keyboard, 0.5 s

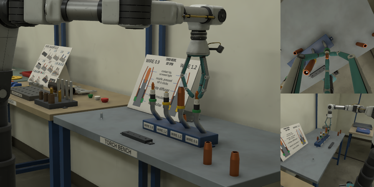R 212 291 1695, 0 100 0, -51 0 -86, 18, tips 0 -15 199, 13 7 200, -13 8 200. Base. Camera 482, 0 17 99, 100 -1 0

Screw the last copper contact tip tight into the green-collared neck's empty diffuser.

> q64 x1
